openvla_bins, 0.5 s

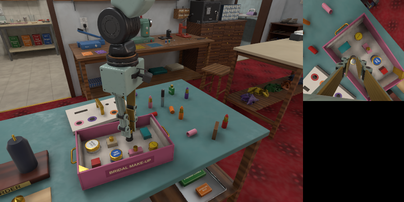R -81 95 633, 0 86 51, -40 46 -79, 25. Camera 478, 0 -86 -50

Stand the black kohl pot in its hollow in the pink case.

128 136 133 127 127 130 25
